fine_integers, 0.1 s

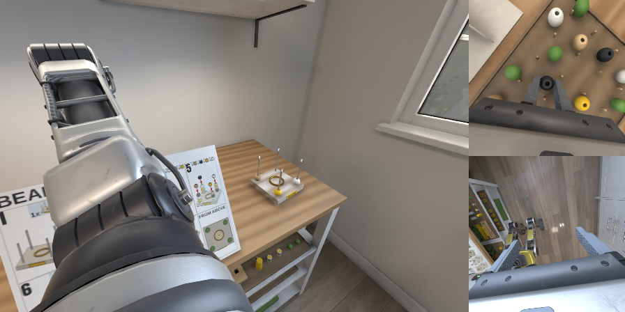R 305 -352 446, 0 0 -100, 0 -100 0, 110. L -104 631 30, -37 -18 -91, -43 90 0, 27. Base. Head 62 30. Camera 83 80 466, 41 77 -50, 88 -47 0
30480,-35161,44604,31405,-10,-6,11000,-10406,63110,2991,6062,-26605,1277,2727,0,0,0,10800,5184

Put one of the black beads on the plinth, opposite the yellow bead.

30495,-35159,44597,31403,-9,-7,11000,-10409,63114,4006,6067,-26607,1263,1222,-1,-1,0,10781,5192
